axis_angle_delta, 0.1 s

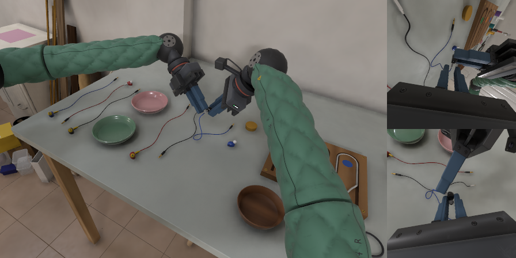R 934 107 72, -13 56 -82, 81 53 23, 15. L 906 131 80, -13 -82 -56, 10 -57 82, 14. Camera 468 -225 484, 57 50 -66, 69 -72 6

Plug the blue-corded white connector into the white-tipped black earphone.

right position: 0.9 0.3 -0.1; rotation: -0.92 0.05 -0.40 3.7; gripper: 0.0
left position: 0.2 2.1 1.0; rotation: 0.95 0.32 0.01 1.4
